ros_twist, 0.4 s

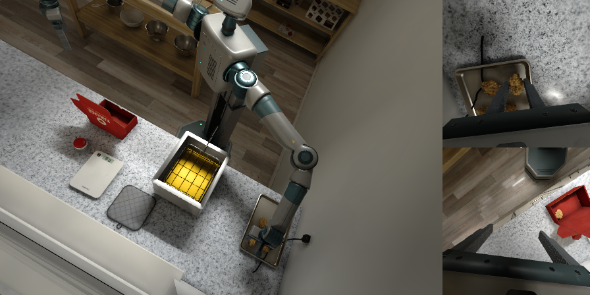R 705 -402 338, 0 -1 -100, 15 99 -1, 128. L 277 866 46, -1 0 -100, 54 -84 0, 42. Base. Camera 678 741 1214, -38 -30 -87, -85 49 20

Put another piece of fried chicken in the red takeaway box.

right_twist: {linear: {x: -0.001, y: -0.001, z: 0.000}, angular: {x: 0.00, y: 0.00, z: 0.00}}
right_gripper: {position: 0.128}
left_twist: {linear: {x: 0.081, y: -0.167, z: 0.198}, angular: {x: -0.03, y: 0.01, z: -0.70}}
left_gripper: {position: 0.040}
cmd_vel: {linear: {x: 0.000, y: 0.000}, angular: {z: 0.000}}
